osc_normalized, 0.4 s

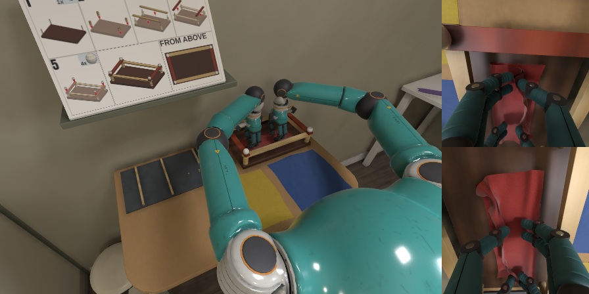R 603 -168 52, 0 -2 -100, -100 -6 0, 18, tips 0 -18 145, 12 17 146, -12 17 146. L 599 -42 54, 1 -1 -100, 100 5 0, 7, tips 0 13 145, 12 -11 147, -12 -11 147. Base. Camera -29 322 719, 68 -24 -69, -36 -93 -3

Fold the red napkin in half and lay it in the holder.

[0.000, 0.000, 0.000, 0.000, 0.000, 0.000, 0.71, 0.000, 0.000, 0.000, 0.000, 0.000, 0.000, 0.000, 0.000, 0.000, 0.025, 0.004, -0.001, 0.000, 0.000, 0.000, 1.00, 0.000, -0.028, 0.000, 0.000, 0.033, 0.001, 0.000, 0.034, 0.001, 0.000, 0.000, 0.000]
